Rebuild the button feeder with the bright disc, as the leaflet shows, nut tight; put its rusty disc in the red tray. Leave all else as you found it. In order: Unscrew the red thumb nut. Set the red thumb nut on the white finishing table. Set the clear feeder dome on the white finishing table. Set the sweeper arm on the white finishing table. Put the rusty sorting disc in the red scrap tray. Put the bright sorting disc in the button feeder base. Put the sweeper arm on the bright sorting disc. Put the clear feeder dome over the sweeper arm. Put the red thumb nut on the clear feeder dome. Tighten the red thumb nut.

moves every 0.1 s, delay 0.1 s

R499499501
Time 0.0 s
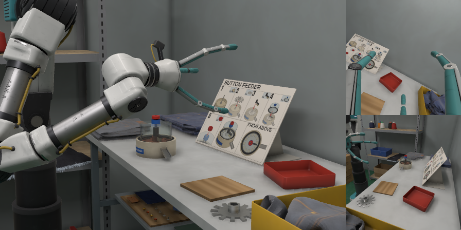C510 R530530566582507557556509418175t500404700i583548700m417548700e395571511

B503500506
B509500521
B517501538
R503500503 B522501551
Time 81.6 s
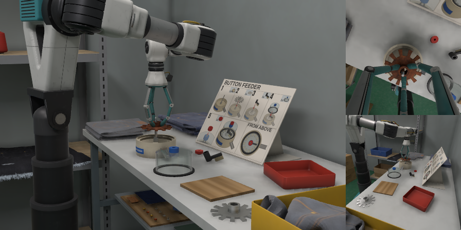C510 R485584698500600500536500407023t500483698i516509699m485511699e519506615

R500458499
R503458496i469484486m529480486
R514467485
R527477474
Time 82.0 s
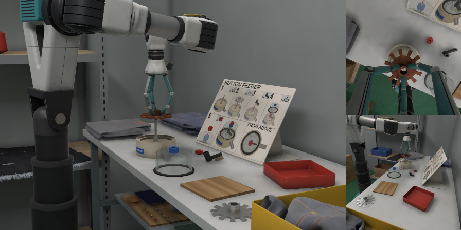C510 R487572696500600500536500407023t500483698i515510699m484510699e521500614

R539487463
R545493457
R547497454
R547498454i471482486m531482486
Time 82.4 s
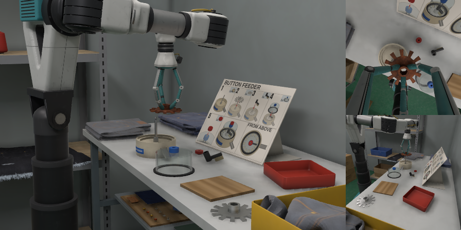C510 R501569683500600500536500407023t500483698i515510699m484509699e530498599

R547498454
R547498454
R548497454
R548497454
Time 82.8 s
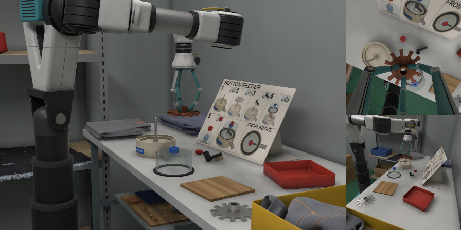C510 R515569670500600500536500407023t500483698i515510699m484510699e537498581

R548497455
R548498455
R549499456
R550499457
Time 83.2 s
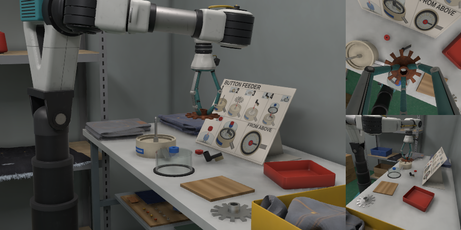C510 R531569655500600500536500407023t500483698i515510699m484510699e539497564

R551500459
R552501460
R553502462
R555503463500500499500
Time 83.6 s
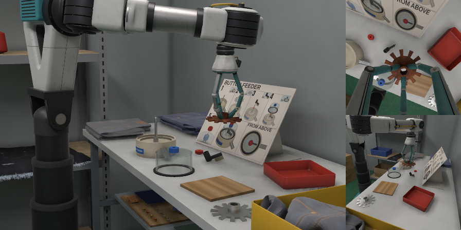C510 R551570639500600500536500407023t500483698i515510699m484510699e539497551

R556503465
R557504466
R557505468
R558506470
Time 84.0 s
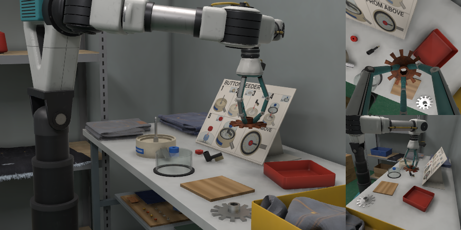C510 R567572629500600500536500407023t500483698i515510699m484510699e539497544

R558507473
R558510475t499521493i471482486m532482485
R554518477
R548527480
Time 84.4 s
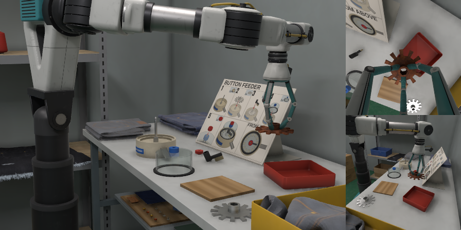C510 R589577619499600500536500407023t500483698i516509699m484510699e539498545

R536537485
R525542489
R513540494
R505533497
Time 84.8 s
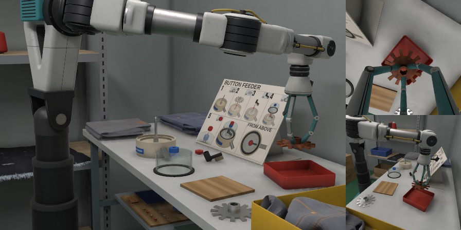C510 R600590615499600500536500407023t500483699i516509699m484510699e538503551

R500520499
R498510500
hold
R498499500
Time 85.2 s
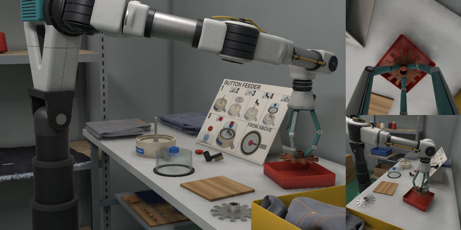C510 R601596614500600500536500407023t500483699i516509699m484510699e538506552

hold
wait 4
R497496501
hold
R497496500
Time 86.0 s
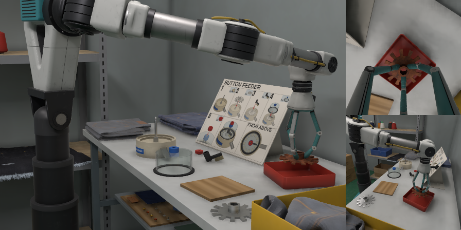C510 R600596615500600500536500407023t500483699i516509699m484510699e538506552

hold
hold
hold
R498502496
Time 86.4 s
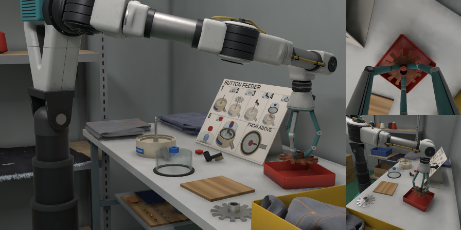C510 R600596614500600500536500407023t500483699i516509699m484510699e538506551

R497509492
R497523491
R497534494
R498536498
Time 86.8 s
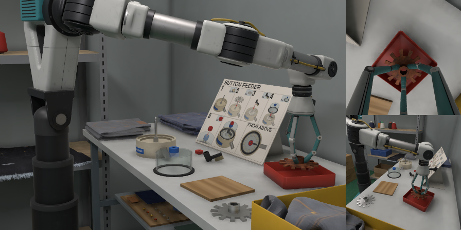C510 R600605612500600500536500407023t500483699i516509699m484510699e537509551

R498531500t500516495i477487490m524486490
R499518500t500505498i492495497m508495497
R498509500t500499500i501500500m499500500
Rt500499500i501501500m499501500
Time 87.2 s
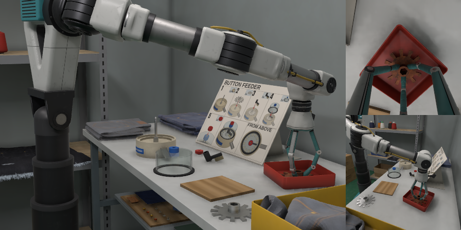C510 R600612612500600500536500407027t500481699i517510699m482510699e536513553

Rt500499500i502501500m499501500
Rt500498500i502501500m499501500
Rt500494500i505502500m496503500
Rt500492500i506503500m492505500
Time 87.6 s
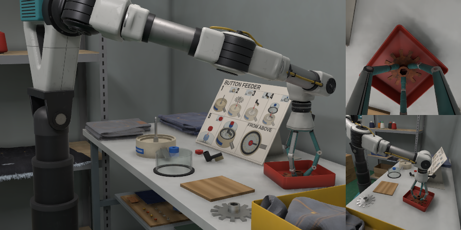C510 R600612612500600500536500407031t500478699i519511699m481511699e536513554

Ri506503500m492505500
R498499499i505503501m492504501
R498498499t500498501
R498492499i503502501
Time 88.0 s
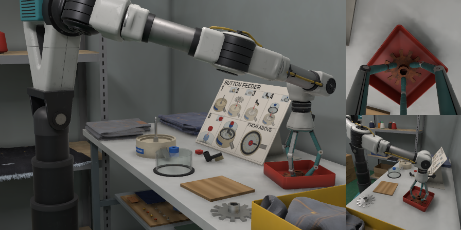C510 R600612612500600500536500407047t500471699i525514699m473516699e536513554

R498483500
R499466500i500501500m501499500
R497450499i499500500m503498500
R489442491i499499500
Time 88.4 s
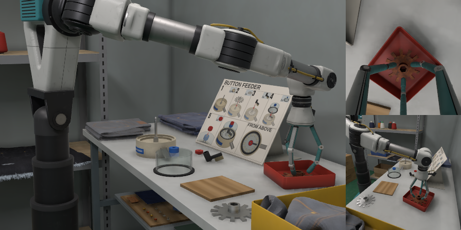C510 R600603612501600500536500407048t500471700i526516700m473516700e537509550

R480444479i499499500
R468460464
R458477453
R452491447
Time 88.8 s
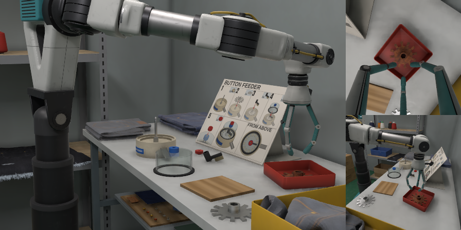C510 R592589603501600500536499407046t500471700i525515700m474515700e536502533

R450496445
R449498445
R449498445
R449499445
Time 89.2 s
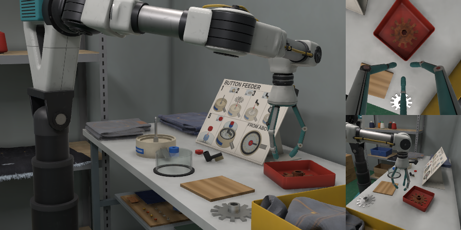C510 R574588582502600500536499407046t500471700i525515700m474515700e527499511

R450499445
R449499444
R449499445
R449498445
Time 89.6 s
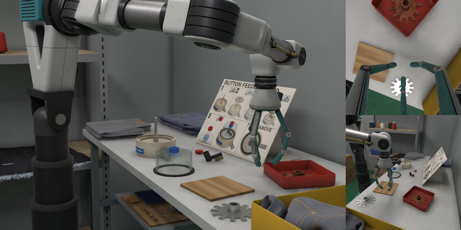C510 R560589566501600500536499407046t500471700i525515700m474515700e514492492

R450500446
R453506448e454476461
R458513454e459480468
R470520467
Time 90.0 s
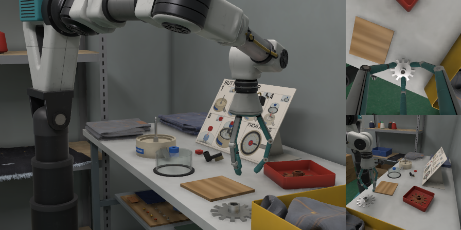C510 R543591547501600500536499407046t500471700i525515700m474515700e499484479

R482522481
R492518492
R496511498
hold
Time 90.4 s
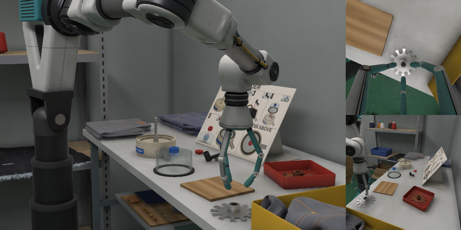C510 R540597544500600500536500407046t500471700i525515700m474515700e496483477

hold
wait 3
R499499501
R500499501
hold
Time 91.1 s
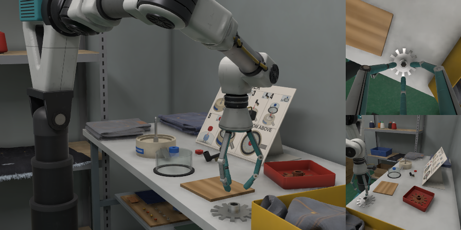C510 R540597544500600500536500407046t500471700i525515700m474515700e497484477

hold
hold
R498505500
R499513499
R499526499
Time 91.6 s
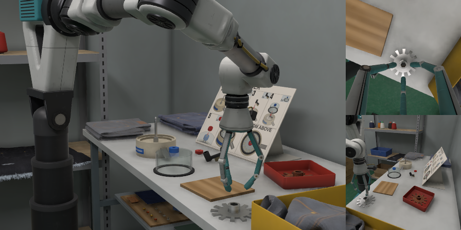C510 R540599544500600500536500407046t500471700i525515700m474515700e497484478

R499534498
R499535499
R499529500t500504500i497498500m503498500
R499518500t500506500i495497500m505497500
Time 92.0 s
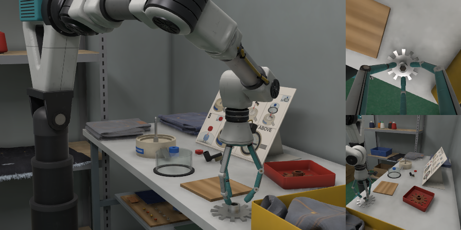C510 R540610543500600500536500407045t500472700i525514700m475514700e502487481

R498509500t500506500
R498503500t500506500i495497500m505497500
Rt500506500i495497500m505497500
Rt500506500
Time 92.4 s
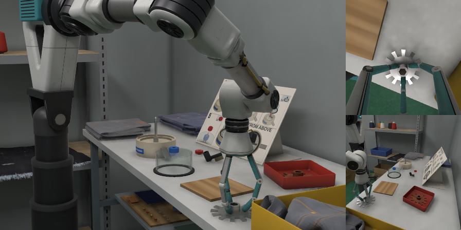C510 R540613543500600500536500407031t500479700i519511700m480511700e502488481

Rt500501500i495497500m501500500
Ri495497500
Ri499500500
R499500500t500512497i489494496m512493496
Rt500521493i479488491m524486491
R499498500t500528489i470483485m533481485
R499496500t500526490
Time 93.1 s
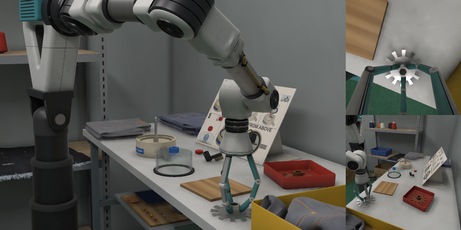C510 R540613544500600500536500407024t500482699i514508699m483510699e502488481

R499493500i471482486m531481486
R499488501t500524491
R498484501
R498482501
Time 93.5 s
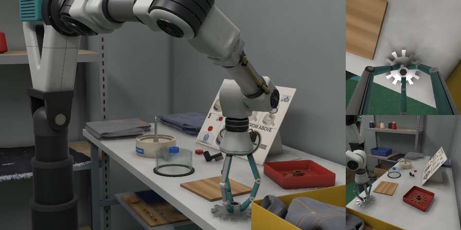C510 R540611543500600500536500407023t500483699i514509699m483511699e502487481

R498483500
R499485500
R499489501
hold
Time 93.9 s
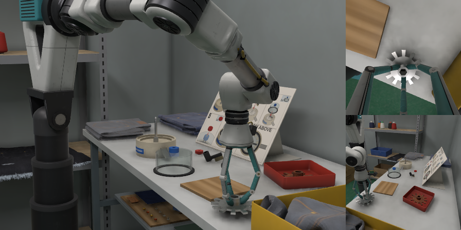C510 R540607543500600500536500407023t500483699i514509699m483511699e500485480

R498496501
hold
hold
R498491500
R498483500
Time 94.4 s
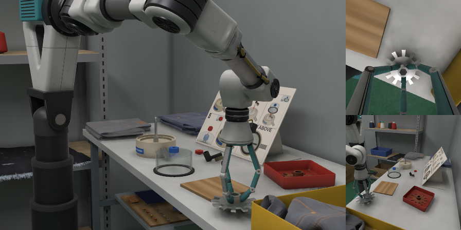C510 R540606543500600500536500407023t500483699i514509699m483511699e500485479

R499467500
R498452502
R497440505e481490488
R495434510500499500500e483493490
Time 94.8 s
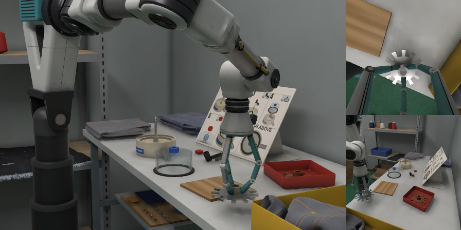C510 R540593544500600500536500407023t500483699i514509699m483511699e495482477

R491436522
R486444535500499501500
R480460549
R477474559
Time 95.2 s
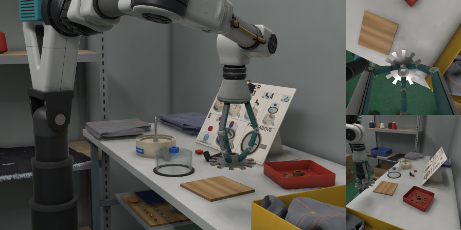C510 R537575553500600500537500407023t500483699i514508699m483511699e496482477

R475487564
R475493567500499500500
R474496567
R473498567i470482485m531480485
